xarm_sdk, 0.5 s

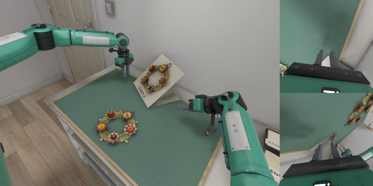R 730 -125 95, -4 78 -63, -82 33 47, 30. L 743 292 73, 0 -10 -99, 100 7 -1, 23. Base. Camera 266 -315 574, 53 54 -65, 72 -70 1
right.set_servo_cartesian([729.7, -125.2, 95.0, 143.4, 38.4, -137.0])
right.set_gripper_position(232)
left.set_servo_cartesian([743.4, 292.1, 73.2, -179.6, 5.8, 94.2])
left.set_gripper_position(178)
base.move(0.0, 0.0, 0.0)

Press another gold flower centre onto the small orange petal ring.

right.set_servo_cartesian([728.8, -74.0, 96.9, 119.2, 41.2, -164.5])
left.set_servo_cartesian([743.3, 292.1, 72.8, -179.6, 5.8, 94.2])
